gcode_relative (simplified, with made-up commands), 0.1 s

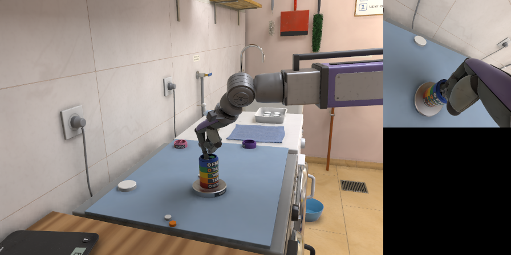R 631 246 974, 0 0 -100, 97 -23 0, 0, tips 22 45 80, 18 51 120, 6 37 87, -8 31 78, -19 32 71. Base. Camera 162 930 1307, 58 -76 -28, -80 -60 -4

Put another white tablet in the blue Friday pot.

G91 G1 X0.3 Y0.0 Z2.0
